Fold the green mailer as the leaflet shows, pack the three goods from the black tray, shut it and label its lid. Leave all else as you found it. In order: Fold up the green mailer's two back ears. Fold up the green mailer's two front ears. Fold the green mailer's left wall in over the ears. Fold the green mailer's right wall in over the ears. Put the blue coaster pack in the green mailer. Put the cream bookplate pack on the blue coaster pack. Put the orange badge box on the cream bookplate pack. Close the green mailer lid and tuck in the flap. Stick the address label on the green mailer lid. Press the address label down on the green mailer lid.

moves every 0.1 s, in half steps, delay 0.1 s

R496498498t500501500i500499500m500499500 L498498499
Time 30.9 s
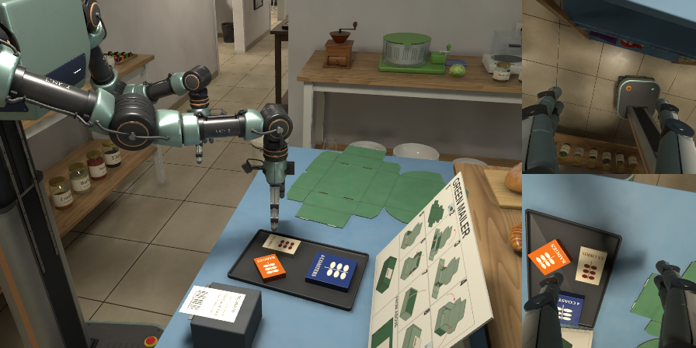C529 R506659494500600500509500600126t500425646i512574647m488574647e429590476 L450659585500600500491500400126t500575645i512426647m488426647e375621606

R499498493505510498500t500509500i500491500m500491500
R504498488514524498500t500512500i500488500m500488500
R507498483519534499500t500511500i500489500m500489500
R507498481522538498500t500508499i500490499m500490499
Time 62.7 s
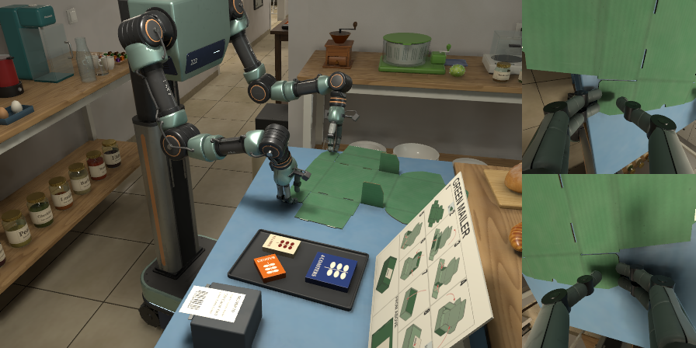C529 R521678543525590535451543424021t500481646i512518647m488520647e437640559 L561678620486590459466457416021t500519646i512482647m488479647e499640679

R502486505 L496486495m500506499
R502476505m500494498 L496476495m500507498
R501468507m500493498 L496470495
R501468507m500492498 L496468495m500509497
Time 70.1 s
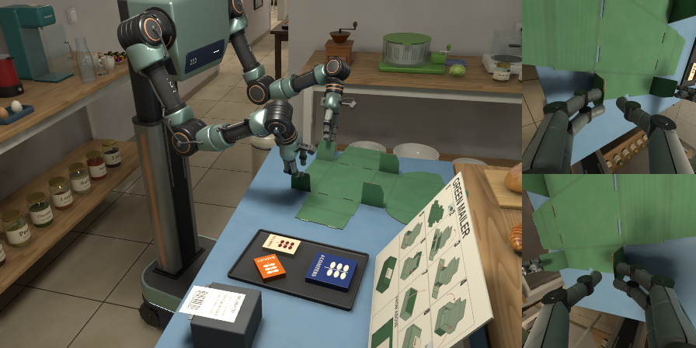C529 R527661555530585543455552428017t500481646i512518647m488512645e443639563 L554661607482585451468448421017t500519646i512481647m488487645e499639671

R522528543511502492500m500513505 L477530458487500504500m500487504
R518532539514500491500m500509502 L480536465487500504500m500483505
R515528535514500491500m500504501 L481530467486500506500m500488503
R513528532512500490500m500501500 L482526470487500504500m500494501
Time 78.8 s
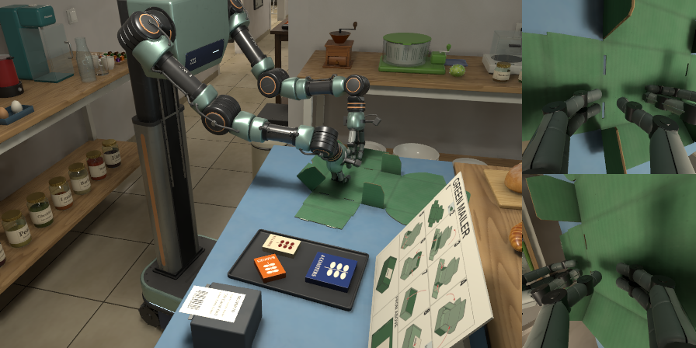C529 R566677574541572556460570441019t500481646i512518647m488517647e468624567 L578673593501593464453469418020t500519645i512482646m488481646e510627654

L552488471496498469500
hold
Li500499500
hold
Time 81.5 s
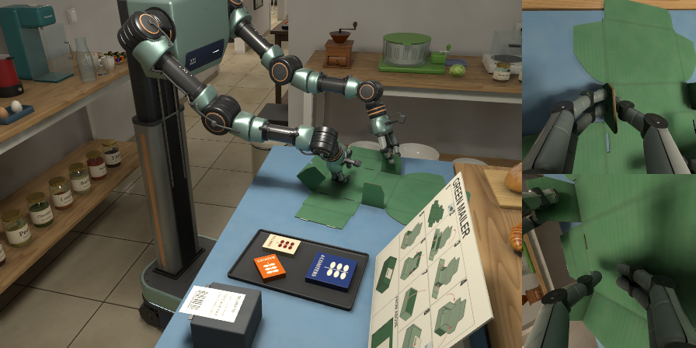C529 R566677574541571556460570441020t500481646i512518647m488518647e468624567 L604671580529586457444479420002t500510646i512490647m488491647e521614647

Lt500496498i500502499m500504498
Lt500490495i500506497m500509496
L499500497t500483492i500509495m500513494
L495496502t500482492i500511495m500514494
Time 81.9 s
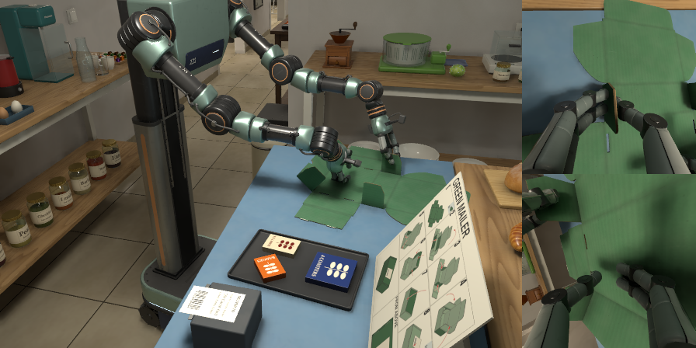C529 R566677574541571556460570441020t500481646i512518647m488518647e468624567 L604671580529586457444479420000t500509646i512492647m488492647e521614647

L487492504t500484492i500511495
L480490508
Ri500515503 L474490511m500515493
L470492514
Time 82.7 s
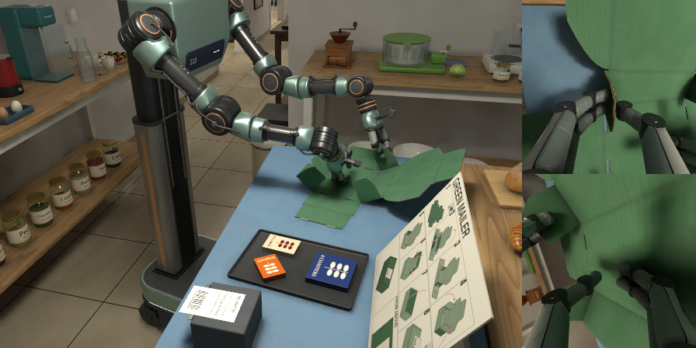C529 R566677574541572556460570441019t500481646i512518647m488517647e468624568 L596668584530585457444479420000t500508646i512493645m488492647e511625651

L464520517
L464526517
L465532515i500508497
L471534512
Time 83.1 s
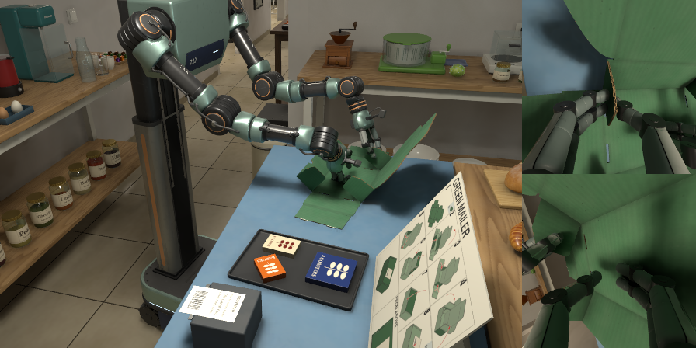C529 R566677574541572556460570441019t500481646i512518647m488517647e468624567 L589669588530585457444479420000t500508646i512494645m488493647e504630653

L477534510
L483530507
L489528503
Ri500515503 L493526501
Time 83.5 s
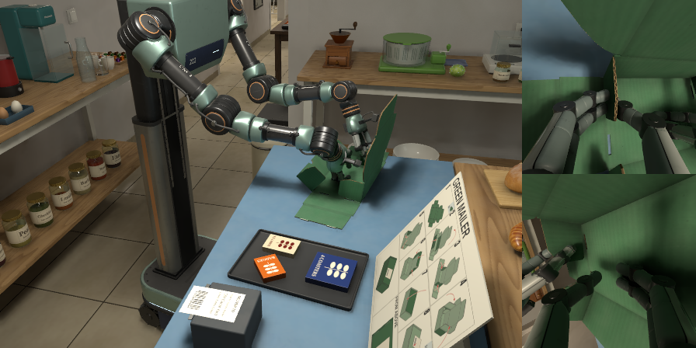C529 R566677574541571556460570441019t500481646i512518647m488517647e468624567 L585674590530585457444479420000t500508646i512494645m488493647e500633655

L496526500
L496522500t500483491i500506499
hold
hold
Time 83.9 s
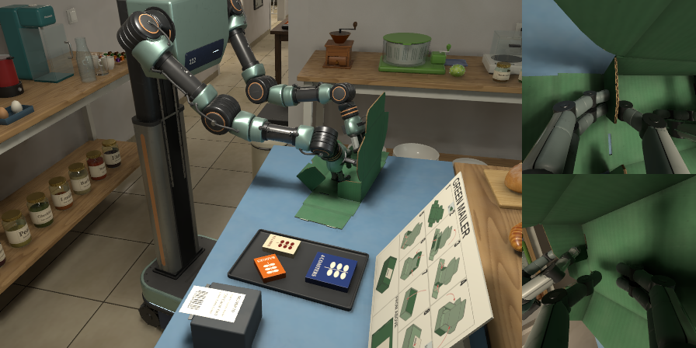C529 R566677574541571556461570440020t500481646i512518647m488518647e468623567 L584675590531585456444479420000t500508646i512494644m488493647e499634655

R483492507509500505500
R475452514517500507500i500514502
R464426526529500509500
R452420531536500510500i500494499m500496500 Lt500484492i500510496
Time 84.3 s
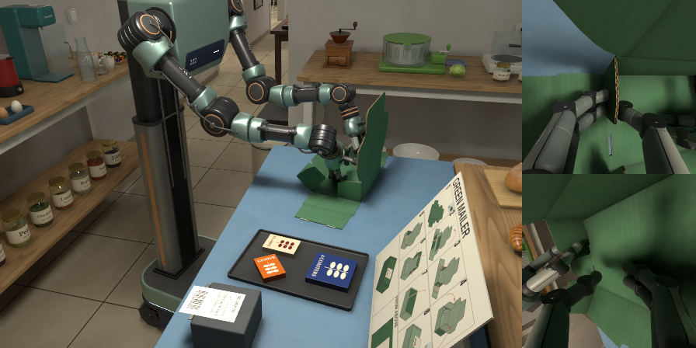C529 R563673575539570560458571444033t500481646i512529649m488533650e466626568 L584675590530585457444479420000t500508645i512494645m488493647e499634655

R437434512521500502500i500488498m500483498
R430444488502502492500i500488498m500481497
R432458467484502483500i500492498m500486497 L496518500
R442470452471502478500
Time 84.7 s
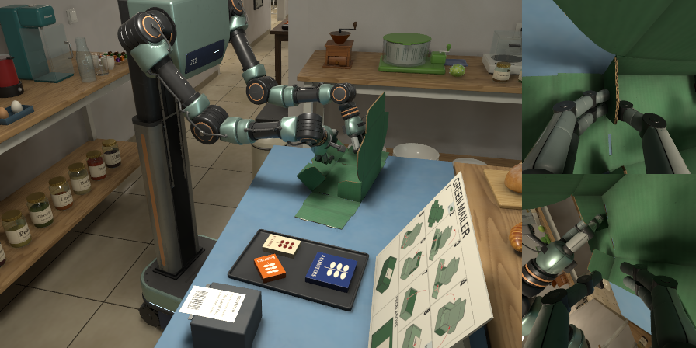C529 R551658578540562568457578454025t500481646i512522648m488525648e456633571 L584675590530585457444479420000t500508645i512494645m488493647e499634655

R448478444462502473500
R453480444461502475500
R453482444461502475500
R454482445463502476500
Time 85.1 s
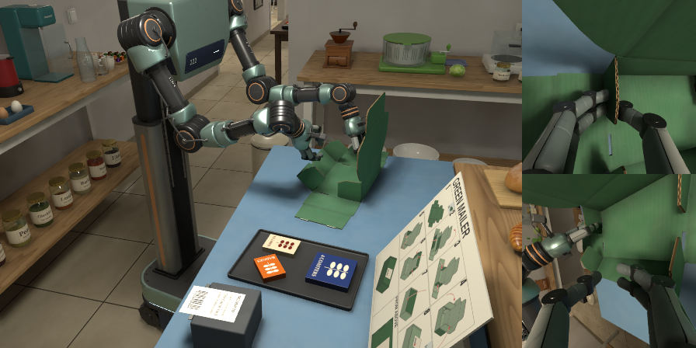C529 R540653567552568551469571437020t500481646i512518647m488519647e443640571 L584675590530585457444479420000t500508645i512494645m488493647e499634655

R469490461473500483500
R488496485
R501500498498500499500
hold
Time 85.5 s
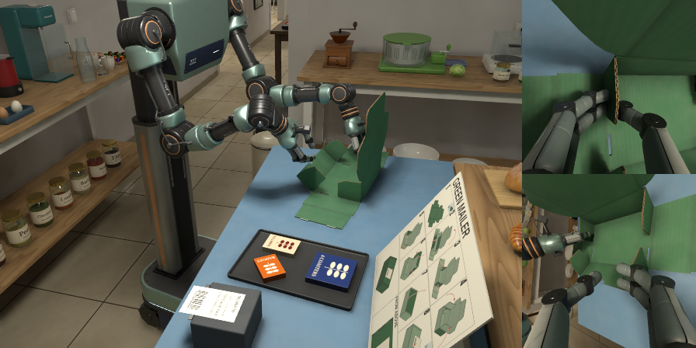C529 R533650558561570537477561424020t500481646i512518647m488519647e434643570 L584676590530585457444479420000t500508645i512494645m488493647e499634655

hold
R505514503
R512528504
R516530499
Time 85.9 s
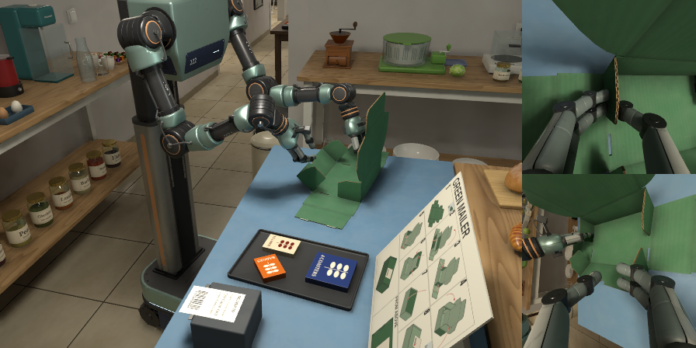C529 R534651558561570537477561424020t500481646i512518647m488519647e434643570 L584676590530585457444479420000t500508645i512494645m488493647e499634655

R517522493
R525512486
R537504481
R543504478
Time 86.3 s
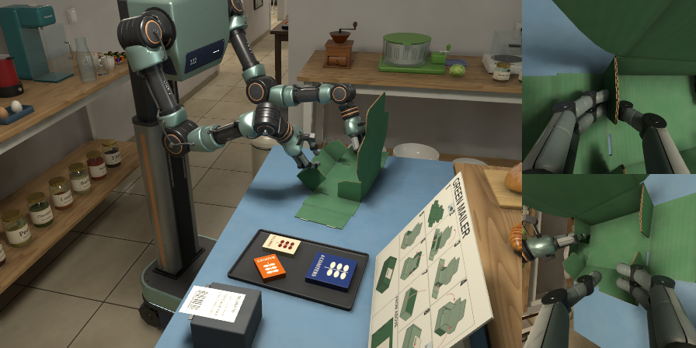C529 R538656557561570538477561424020t500481646i512518647m488517646e436642570 L584675590530585457444479420000t500508645i512494645m488493647e499634655

R544508476
R542514477m500502501
R542518477m500503501
R538524479
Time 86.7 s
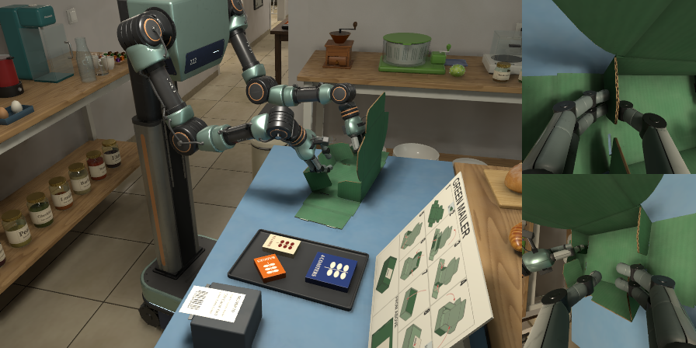C529 R547658552561570538477561424019t500481646i512518647m488516646e444639565 L584676590530585457444479420000t500508645i512494645m488493647e499634655

R535530480m500505502
R525528486
R511524492m500506502
R501518498m500507502
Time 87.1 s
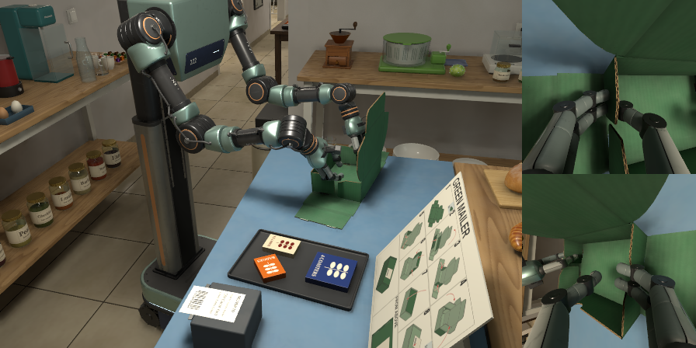C529 R554662548561570537477561424019t500481646i512518647m488515646e449636562 L584676590530585457444479420000t500508645i512494645m488493647e499634655

R497516501 Lt500486493i500508497m500511495
R496514503m500508502 L497512501t500494497i500503499m500505498
Rm500509502 L497506501t500501500i500499500m500499500
L497504501t500502500i500498500m500498500
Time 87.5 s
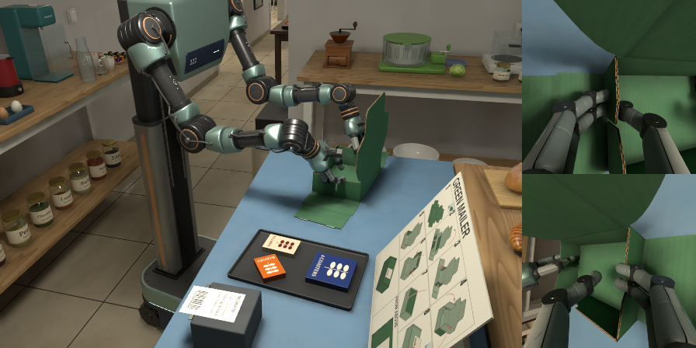C529 R555664548561570537477561424018t500481646i512518646m488515646e449636562 L584675590530585457444479420000t500509645i512494645m488493647e499634655

Rm500511503 L497500501t500503500i500497500m500497500
L493468510499500502500t500503500i500496500m500496500
Ri500502501m500512503 L489426521500498504500i500496501m500496500
R495510506503500504500i500504502 L494420529499494515500t500509500i500488501m500489500
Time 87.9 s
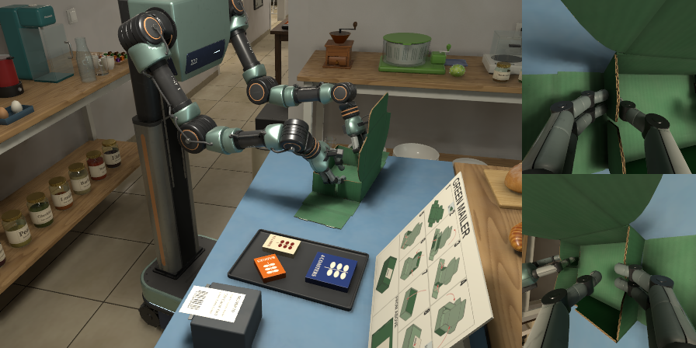C529 R555664547561570537477560424017t500481646i512515646m488515646e449636562 L584674591529586457444478420004t500512646i512491645m488490647e499634655

R495510509505500507500i500505502m500511502 L503444529499486529500t500517500i500480502m500482500
R499510511m500511502 L521488547498482535500t500516500i500483501m500483500
R501512512504500505500i500506502 L536526569499484533500
R500512513i500507502 L546542589499482529500i500495500
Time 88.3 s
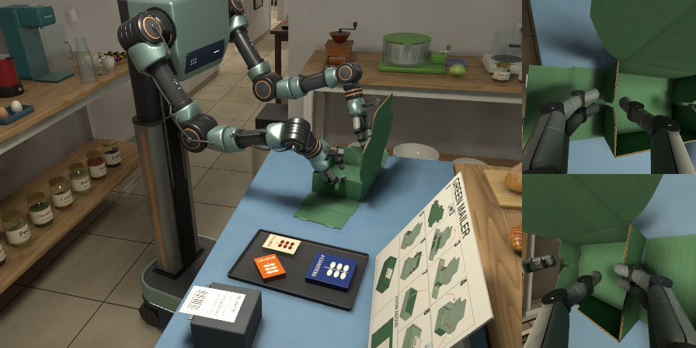C529 R556664548560571538476561425019t500481646i512515646m488519647e451635562 L584663597518589458456469416033t500526646i512475647m488476647e506632659

R500512513 L545540591497482523500
R497512510i500508502m500508502 L544534597495480522500
L539524595496478521500t500501500
Ri500508502 L527514566498484512500
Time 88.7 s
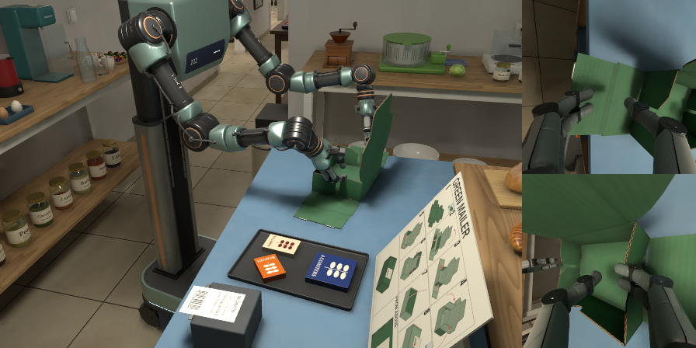C529 R556664550559571538475561425019t500481646i512516646m488519647e452635563 L593671617506590457474460412043t500530646i512471647m488471647e517628673

Ri500508502 L511504526
R494512503i500508502m500507502
Ri500508502 L497498496500500500500
Ri500509502
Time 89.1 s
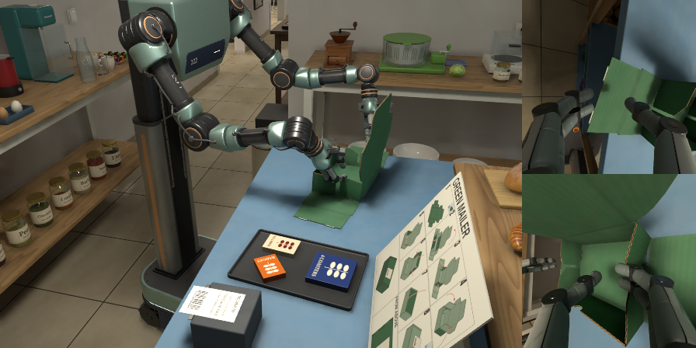C529 R556664550559571538475561425020t500481646i512517646m488519647e452635563 L597673625504590457483458411044t500531646i512470647m488470647e521627679

Rm500506502 L498500499
L498514499
Ri500509502 L498534495500502500500
Ri500509502 L495542493
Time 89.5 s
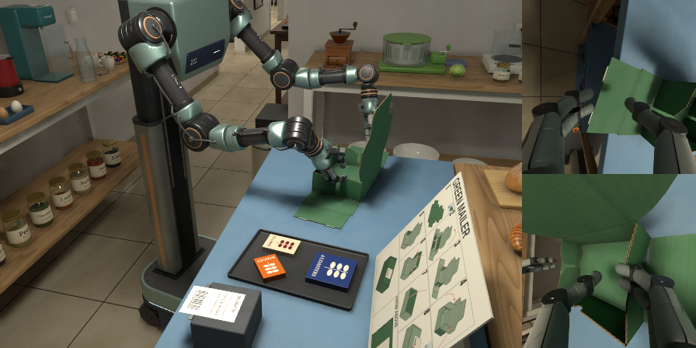C529 R556664550559571538475561425020t500481646i512517646m488519647e452635563 L597674625504590457483458411044t500531646i512470647m488470647e520627679

L496538491
Ri500510503m500506501 L491524486
Rm500505501 L488508480
L490494481501500503500
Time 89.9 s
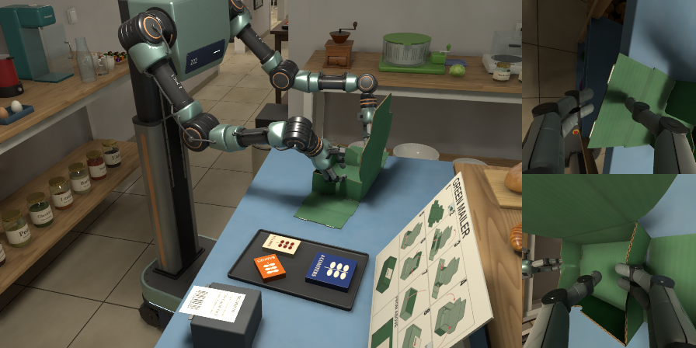C529 R556664550559571538475561425020t500481646i512517646m488519647e452635563 L596682623503590456482458411044t500531646i512470647m488470647e520627677

L494486486502500505500
Ri500511503 L497476492502500505500
Rm500505501 L496468495
L496458495
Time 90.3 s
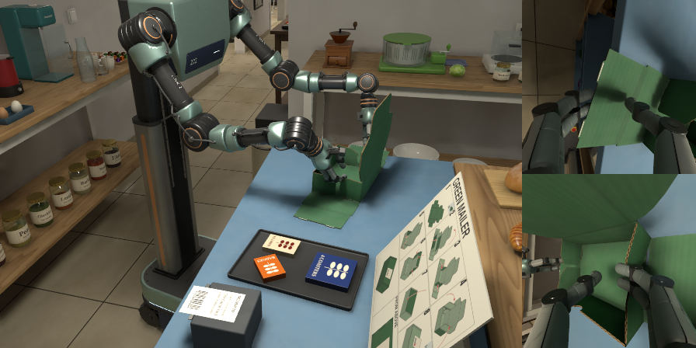C529 R556664550559571538475561425019t500481646i512517646m488519647e451635563 L595680620500590457484458411044t500531646i512470647m488470647e520626674

L495450493
Ri500512503 L490442485
Rm500505501 L485438476
L482436466
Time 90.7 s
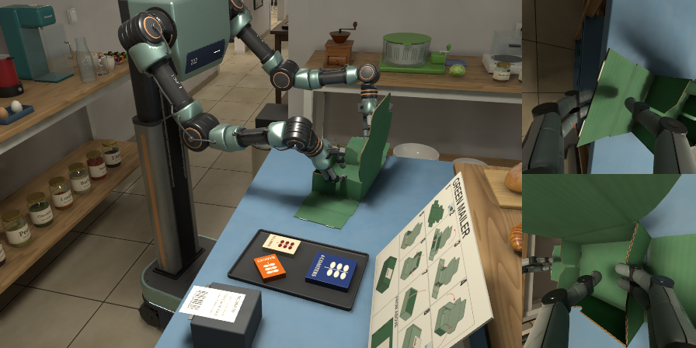C529 R556664550559571538475561425019t500481646i512517646m488518647e451635563 L594670619500590457484458411044t500531646i512470647m488470647e520626674

Ri500512503m500505501 L478436457
Rm500505501 L471442447
Ri500512503 L467452442m500503499
L464464436
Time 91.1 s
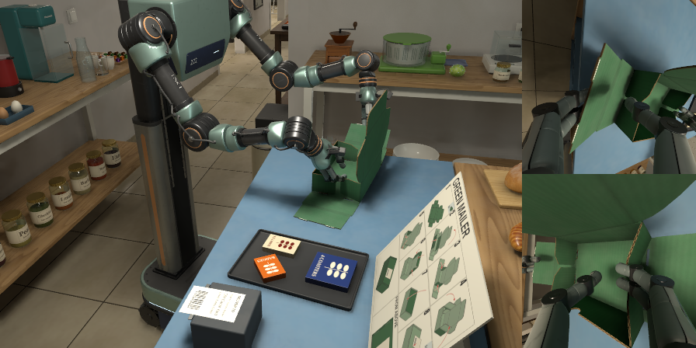C529 R556664550559571538475561425019t500481646i512517647m488518646e451635563 L589657611500590457484458411045t500531646i512470647m488468647e520625668

Ri500513503 L463474433
L465484437m500503499
L466492439m500503500
L470500446m500503500
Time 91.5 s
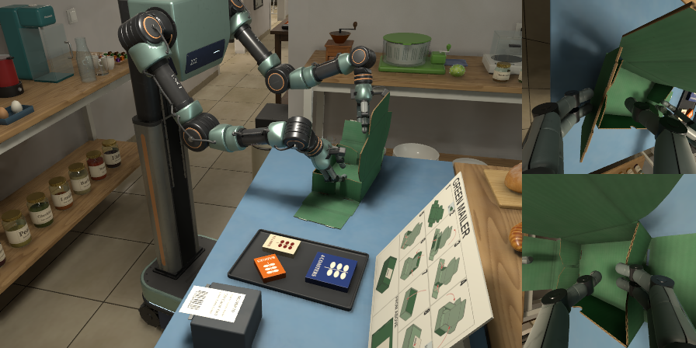C529 R556664550559571538475561425019t500481646i512517647m488518646e451635563 L582651597500590457484458411044t500531646i512470647m488469646e516625657

L476506456t500497500i500502500m500501500
L497498510492514494500t500488500i500511500m500499500
Rm500506502 L525482574484530487500t500487499i500512500
Ri500514503 L543474617479538484500t500487499i500512500
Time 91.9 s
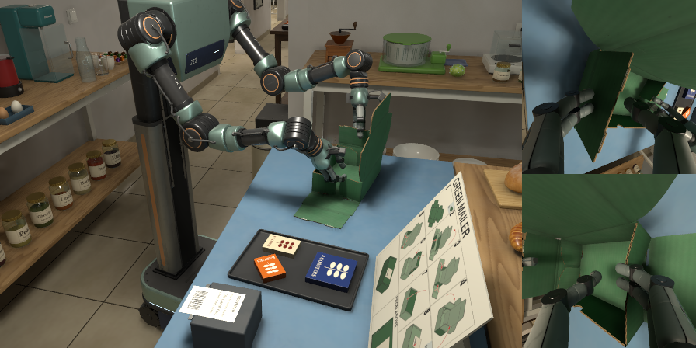C529 R556664550559571539475562425019t500481646i512517646m488518646e451635563 L578651590500590456480457412040t500528646i512473647m488470646e512625653

L548476629474540484500t500499499i500499499m500502500
L545496625471538487500t500495498i500504498m500509499
L543518620468532492500t500490496i500507497m500514498
L536550600466522500500t500485494i500512496m500516496
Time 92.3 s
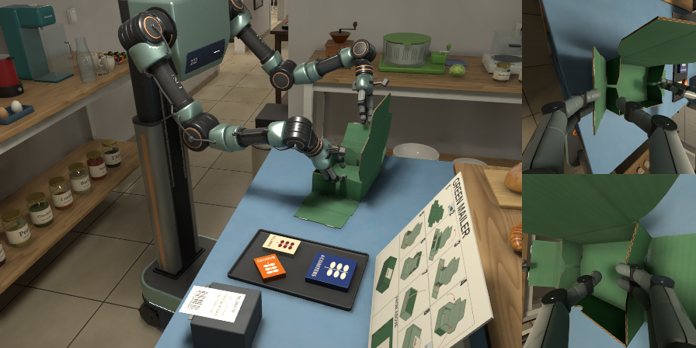C529 R556664550559571538475561425020t500481646i512518647m488518647e451635563 L587647615495581441452447430026t500519645i512480646m488471646e521626680

L529576583463516506500t500500502i500502502m500502501
Rm500505501 L515584553469510508500i500500503m500501502
L504572522478506507500i500497503m500499503
L496566503486506506500m500503501
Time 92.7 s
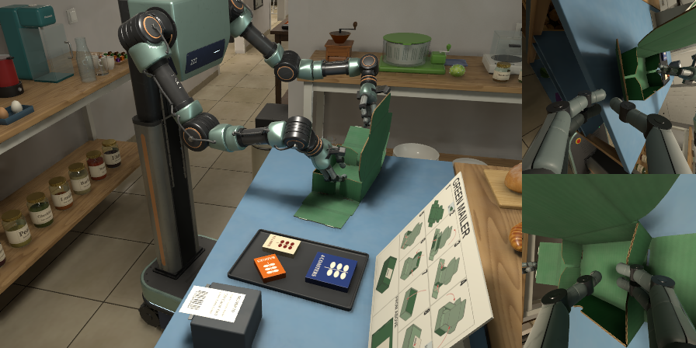C529 R556664550559571538475561425020t500481646i512518647m488518647e451635563 L593661633485564425446431452011t500512644i512486646m488481646e524623695

L496564495487506507500m500505500
L495546497491504504500
L495522497
Ri500514503 L496504498500500500500
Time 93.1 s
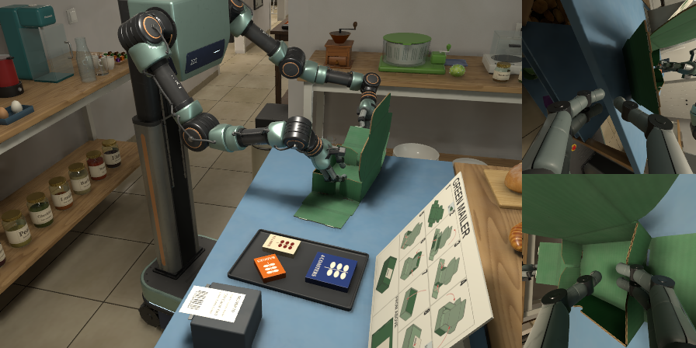C529 R556664550559571538475561425020t500481646i512518647m488518647e451635563 L593673634479555419448424461013t500515646i512486647m488485647e529619690

Rm500505501
Lt500501500i500499500m500499500
L493498483499502502500t500503500i500497500m500497500
L484494458494504503500t500501500i500499500m500499500
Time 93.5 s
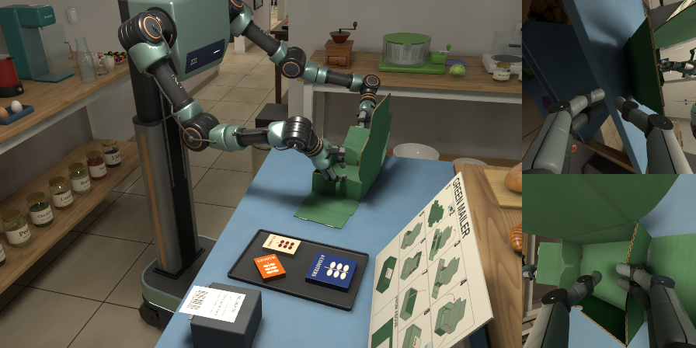C529 R556664550559571538475561425020t500481646i512518647m488518647e451635563 L592674633479555419448424462013t500516646i512485647m488485646e529618689

L481478445494504503500t500506500i500494500m500494500
L487460451496502503500t500502500i500498500m500498500
L492446451t500507500i500492500m500493500
L491444443t500502500i500498500m500498500
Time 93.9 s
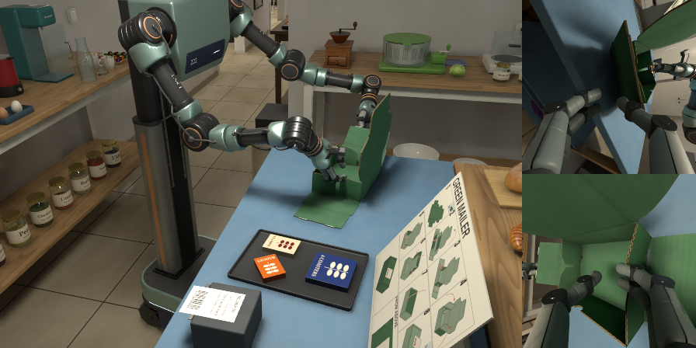C529 R556664550559571538475561425020t500481646i512518647m488518647e451635563 L590668623476551418449421466021t500520646i512482647m488481646e528620686

L485450434t500508500i500492500m500492500
L484458424t500503500i500498500m500498500
L481468420t500509500i500492500m500492500
Rm500506501 L479480419t500505500i500498500m500498500
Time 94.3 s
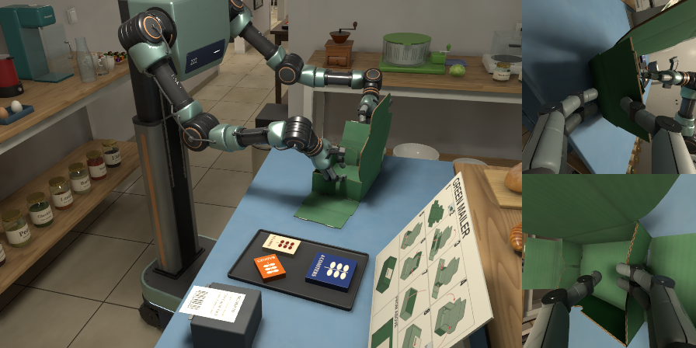C529 R556664550559571538475561425020t500481646i512518647m488518647e451635563 L587659609476551418449421466032t500525646i512476647m488476647e525622681

L479494428t500511500i500492500m500492500
L481506441t500506500i500498500m500498500
L482514457503500499500t500511499i500493500m500493500
L481518463506498497500t500506500i500498500m500498500
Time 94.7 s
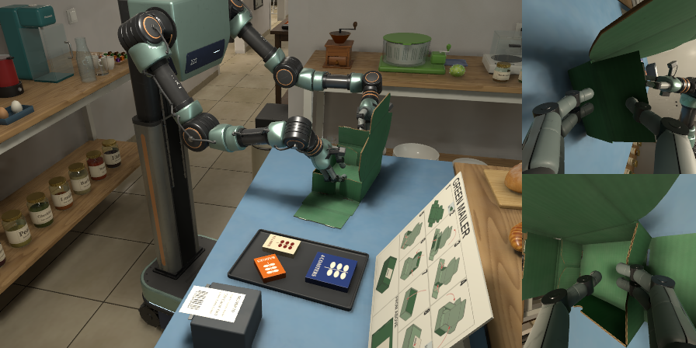C529 R556664550559571538475561425020t500481646i512518647m488518646e451635563 L583658596476551418449421466046t500533645i512470647m488470647e523623673

L484518471511494492500t500507500i500497500m500496500
L485518476519492490500t500504500i500498500m500498500
L490514481525490486500t500503500
L492514485529488484500t500501500
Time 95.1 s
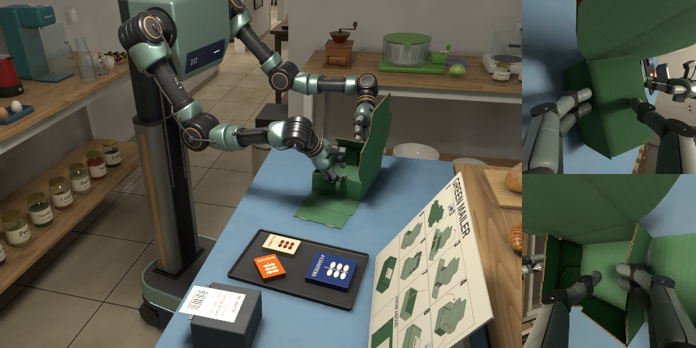C529 R556664550559571538475561425020t500481646i512518647m488518646e451635563 L581662590482560422446428456055t500539645i512467647m488467647e519626669

L493516487532486483500t500499500i500503499m500502499
L493520487533486484500t500494500i500506499m500505499
Ri500513503m500505502 L495524488533486484500t500493500
L497530489533486484500
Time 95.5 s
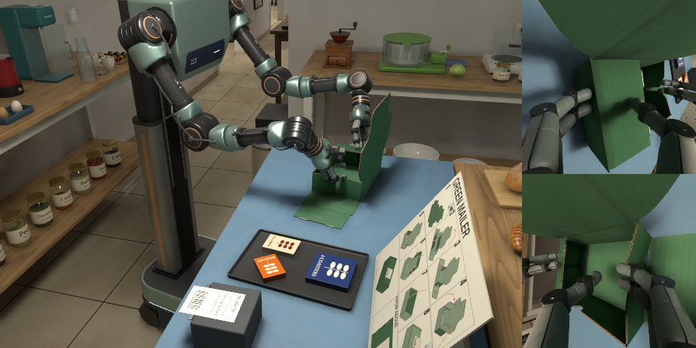C529 R556664550559571538475561425020t500481646i512518647m488518646e452635563 L580665588498577437443447437053t500539645i512469646m488469646e513629663

L497534492532488483500
L499534493531488484500
L500534496528488485500t500496500i500505500m500504500
L501532498522490489500t500496500m500505500
